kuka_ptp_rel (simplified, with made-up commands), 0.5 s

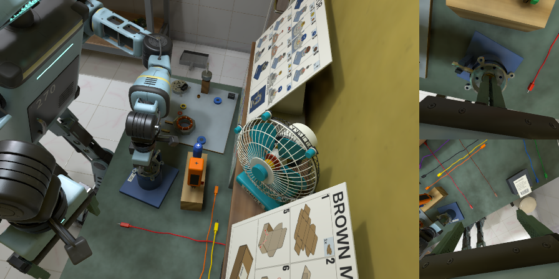R joints 150 52 -103 69 -74 116 -153, 499 -439 424, 0 0 -100, -16 -99 0, 110. L joints 105 -5 -88 75 84 -91 90, 461 -102 114, 0 0 -100, 19 -98 1, 4. Torso joints 455. Base. Camera 728 -528 943, -11 58 -81, 95 30 9

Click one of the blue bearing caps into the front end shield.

R: PTP_REL {A1 0.06, A2 0.04, A3 0.02, A4 0.10, A5 0.02, A6 0.03, A7 0.08}
L: PTP_REL {A1 1.63, A2 0.61, A3 1.73, A4 0.72, A5 1.17, A6 -1.97, A7 -0.01}
L: GRIP(7.0)
